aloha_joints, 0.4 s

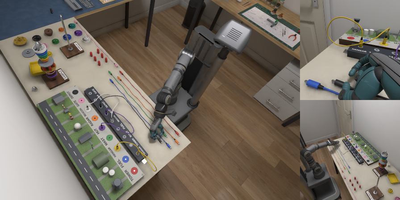R joints -12 -14 12 120 30 25 21, 427 241 24, 5 64 -77, 100 -7 0, 8, tips 14 25 91, 15 54 92, 5 36 63. Torso joints 231. Base. Camera 805 411 987, -43 -33 -84, -75 65 13
[-0.201, -0.246, 0.206, 2.094, 0.528, 0.434, 0.359, 0.10, 0.014, 0.025, 0.091, 0.015, 0.054, 0.092, 0.005, 0.036, 0.063, 0.231, 0.000, 0.000, 0.000]

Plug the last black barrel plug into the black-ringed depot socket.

[-0.217, -0.187, 0.218, 2.102, 0.544, 0.361, 0.342, 0.10, 0.014, 0.025, 0.091, 0.015, 0.054, 0.092, 0.005, 0.036, 0.063, 0.231, 0.000, 0.000, 0.000]
